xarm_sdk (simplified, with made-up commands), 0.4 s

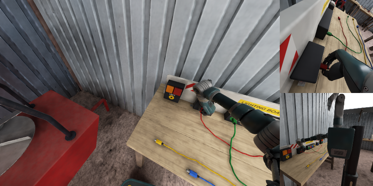R 609 -311 46, 21 8 -97, -44 -88 -17, 13, tips 15 33 124, 23 62 125, 6 61 124, -10 43 56, -22 42 51. Base. Camera 131 14 621, 68 16 -71, 22 -97 0
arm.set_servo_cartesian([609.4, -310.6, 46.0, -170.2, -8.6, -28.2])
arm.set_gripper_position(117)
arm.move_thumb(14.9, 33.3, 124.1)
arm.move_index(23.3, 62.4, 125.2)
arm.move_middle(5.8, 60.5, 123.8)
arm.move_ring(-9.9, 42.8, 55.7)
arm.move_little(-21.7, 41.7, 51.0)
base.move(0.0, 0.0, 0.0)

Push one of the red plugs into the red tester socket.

arm.set_servo_cartesian([624.1, -306.2, 52.1, -170.4, -9.0, -27.8])
arm.set_gripper_position(5)
arm.move_thumb(18.2, 57.3, 113.8)
arm.move_index(21.3, 48.6, 120.4)
arm.move_middle(5.7, 50.6, 119.0)
arm.move_ring(-10.2, 42.6, 55.7)
arm.move_little(-21.0, 40.8, 51.7)
base.move(-0.1, 0.0, -0.1)
